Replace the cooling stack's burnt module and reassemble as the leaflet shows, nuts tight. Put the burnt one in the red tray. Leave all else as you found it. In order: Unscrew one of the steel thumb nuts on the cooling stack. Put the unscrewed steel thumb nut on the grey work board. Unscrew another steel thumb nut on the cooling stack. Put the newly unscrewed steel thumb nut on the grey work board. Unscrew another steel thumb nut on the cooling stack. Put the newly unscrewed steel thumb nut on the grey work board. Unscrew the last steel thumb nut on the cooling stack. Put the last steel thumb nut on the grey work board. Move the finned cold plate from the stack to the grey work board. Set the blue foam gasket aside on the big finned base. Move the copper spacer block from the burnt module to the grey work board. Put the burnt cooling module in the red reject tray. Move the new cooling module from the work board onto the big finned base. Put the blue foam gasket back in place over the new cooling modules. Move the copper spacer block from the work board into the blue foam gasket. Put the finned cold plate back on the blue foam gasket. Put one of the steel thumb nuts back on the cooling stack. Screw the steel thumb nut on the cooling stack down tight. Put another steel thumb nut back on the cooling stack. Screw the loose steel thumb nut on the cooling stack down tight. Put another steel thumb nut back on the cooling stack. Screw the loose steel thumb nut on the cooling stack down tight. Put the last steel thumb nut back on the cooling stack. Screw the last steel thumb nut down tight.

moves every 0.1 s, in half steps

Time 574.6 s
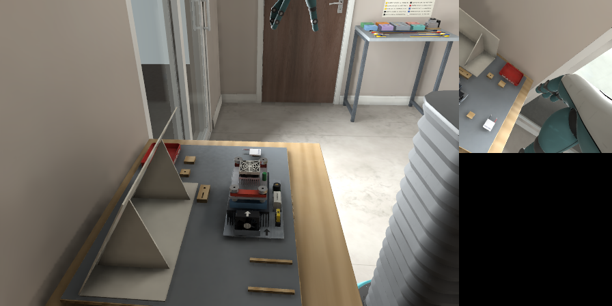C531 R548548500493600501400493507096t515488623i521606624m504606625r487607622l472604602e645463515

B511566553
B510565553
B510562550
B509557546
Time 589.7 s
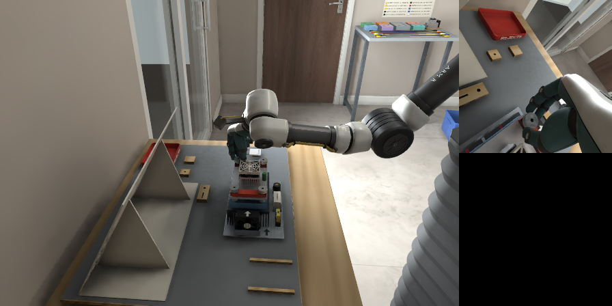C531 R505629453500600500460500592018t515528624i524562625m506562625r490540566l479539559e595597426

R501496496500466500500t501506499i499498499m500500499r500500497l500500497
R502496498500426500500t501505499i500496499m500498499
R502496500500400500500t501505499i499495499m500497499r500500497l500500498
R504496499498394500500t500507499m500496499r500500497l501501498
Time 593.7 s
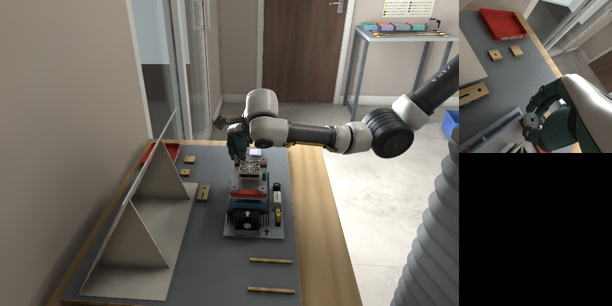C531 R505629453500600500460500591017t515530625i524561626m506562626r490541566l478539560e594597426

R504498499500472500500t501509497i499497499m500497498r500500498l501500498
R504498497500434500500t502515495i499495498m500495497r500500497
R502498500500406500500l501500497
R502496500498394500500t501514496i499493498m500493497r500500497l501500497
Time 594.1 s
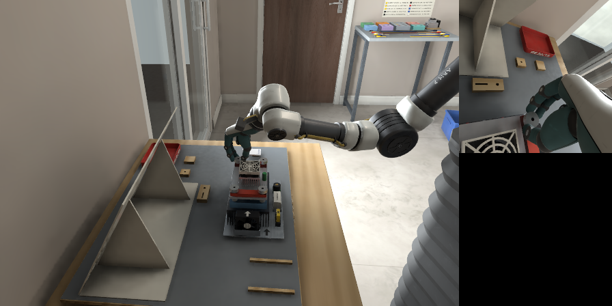C531 R505629452501600500426500568015t517532624i524561625m506562625r490540563l479539557e601601433

R502496500498394500500t500513496r500500497
R502496498498392500500l500500498
R502496498498394502500r500500497l500500498
R502496498498396502500
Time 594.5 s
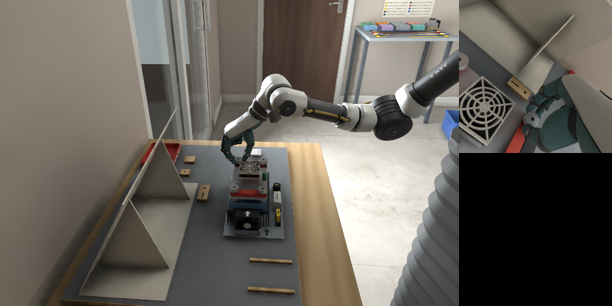C531 R505629453500600501401500488015t517532624i524561625m507562624r491540560l479539554e607599451

R502496498498398500500r500501497l500501498
R502496498498400498500
R502496498498402500500
R502496498498404500500r499501498l500501498
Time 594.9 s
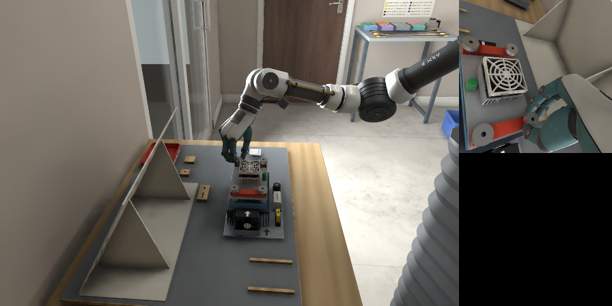C531 R505629453500600500427501432015t516532624i524561625m507562624r491541558l479540553e599590460

R502496498500410500500
R502496498500440500500
R504496497
Rr500502500l500501500
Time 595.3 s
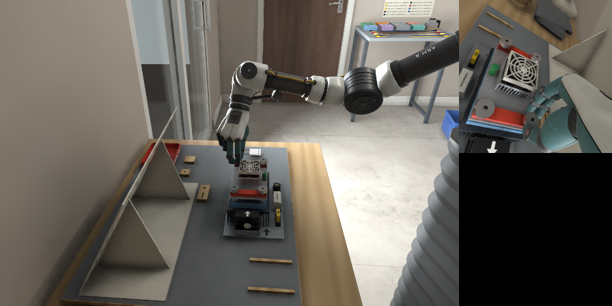C531 R505629453500600500462500407015t517531624i524561625m507561624r490542556l478541551e588582456

hold
Rt499511497i499495498m500495498r500501500
R504496497500502500500t500504499i500498499m500498499r500499500
R504496497500508500500t500499500i500501500m500501500l500499500
R502496500500538500500t500497500i500503500m500503500
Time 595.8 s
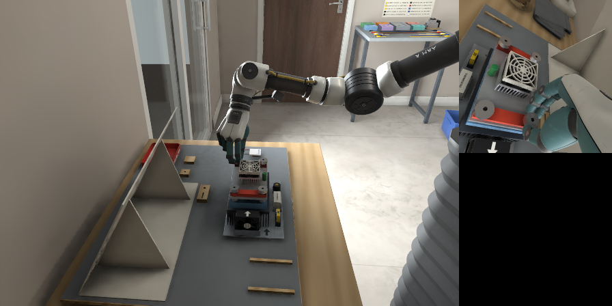C531 R505629452500600500461500408016t516530624i524561625m507562624r490543556l478542551e589582456

R504496499500574500500
R504496499500592502500
R504496497500596502500t501500500
R501496496500600500500t500501500i500502500r500499501l501500501
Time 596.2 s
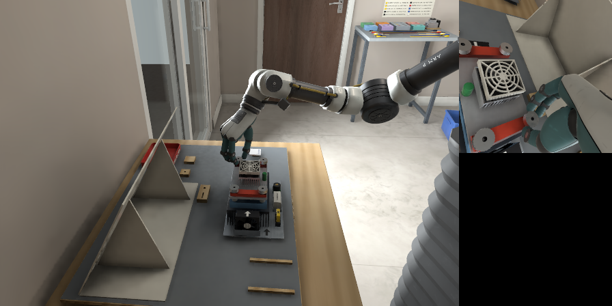C531 R505629453500600500421500439021t516528624i524564625m507564624r490542556l478541551e603592460

R501498496500602500500
R500498498502604500500
R502498498502606500500r500499502l500500502
R501496496502608500500t499499500m500501500
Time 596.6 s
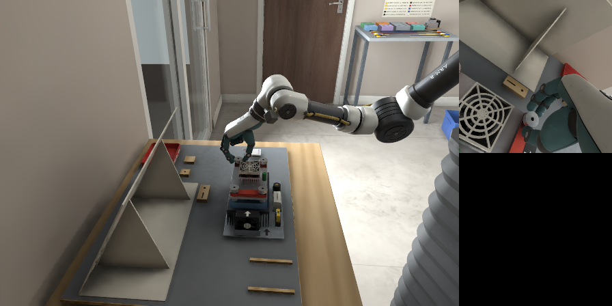C531 R505629453500600499402501518021t516529624i524566625m507565624r490541558l478541552e607601447

R502498498502608500500
R500498498502610500500r500501504l501498503
R500496498502610498500r500500504l501498504
R501496496502590498500m500500501r500500504l500499503
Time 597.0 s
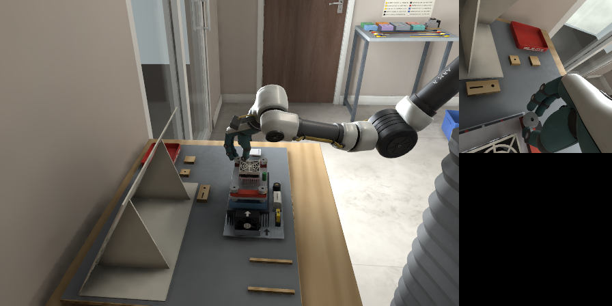C531 R505629453499600499442501582023t515528624i524566625m507566624r490541562l479539556e598600430

R501496496504548497500l500500502
Rr500500502l500500502
R504496499502502500500r500500502
Rr500500502
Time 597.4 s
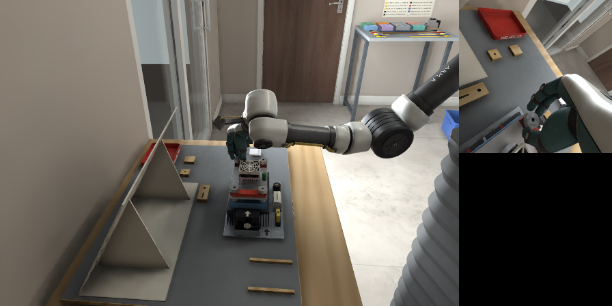C531 R505629453500600500461500592023t515528624i524566625m507566625r490540564l478539558e594597426

R504496497500500500500l501500501
Rt500504500i500496500m500495500r500500501
R502496498500496500500
Rt500504500i500496500m500495500
